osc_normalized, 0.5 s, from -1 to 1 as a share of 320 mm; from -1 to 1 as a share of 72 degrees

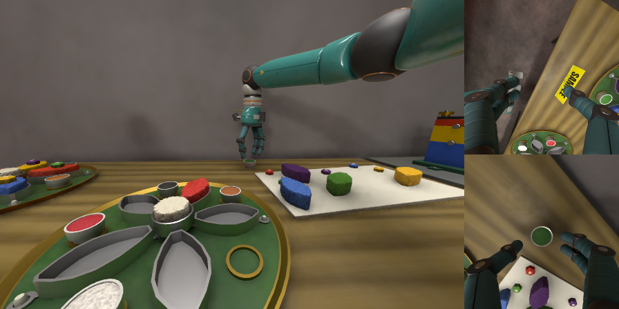R 667 -221 56, -1 2 -100, 56 -83 -2, 60, tips 0 -39 145, 12 38 147, -12 38 147. L 304 442 153, 0 1 -100, 99 17 0, 70, tips 0 44 145, 12 -43 146, -12 -43 147. Base. Camera 187 -25 170, 94 -26 -23, -26 -96 0

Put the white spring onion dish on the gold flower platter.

[0.006, 0.004, -0.031, 0.000, 0.000, 0.000, 0.20, 0.000, 0.016, 0.000, 0.000, -0.017, 0.000, 0.000, -0.017, 0.000, 0.000, 0.000, 0.000, 0.000, 0.000, 0.000, -0.11, 0.000, 0.000, 0.000, 0.000, 0.000, 0.000, 0.000, 0.000, 0.000, 0.000, 0.000, 0.000]
